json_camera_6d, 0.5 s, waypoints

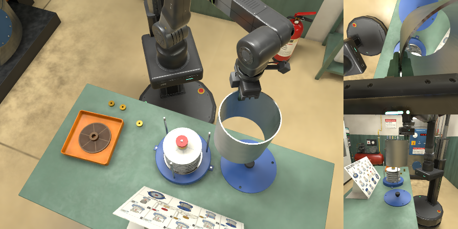R 213 -58 856, 6 44 90, 9 89 -44, 4. Base. Camera 1170, -6 -45 -89
{"arm": {"position": [0.213, -0.058, 0.856], "rotation": [0.995, -0.103, -0.016, 0.086, 0.894, -0.441], "gripper": 0.004}, "base": [0.000, 0.000, 0.000]}

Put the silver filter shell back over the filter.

{"arm": {"position": [0.078, -0.077, 0.859], "rotation": [0.995, -0.103, -0.016, 0.084, 0.883, -0.462], "gripper": 0.000}, "base": [0.000, 0.000, 0.000]}
